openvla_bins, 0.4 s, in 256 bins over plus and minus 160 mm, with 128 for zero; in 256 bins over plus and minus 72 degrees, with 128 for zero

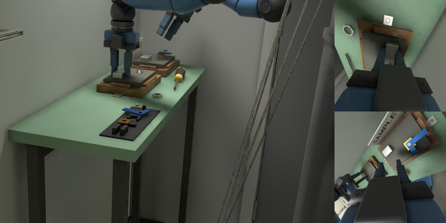R -9 -270 1556, -52 84 16, 62 24 75, 35. L -138 -119 1336, -6 95 32, -96 -14 22, 29. Base. Camera 376, 6 -95 -32

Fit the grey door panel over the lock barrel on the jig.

128 128 128 128 128 128 95 128 128 128 128 128 128 136 128 128 128
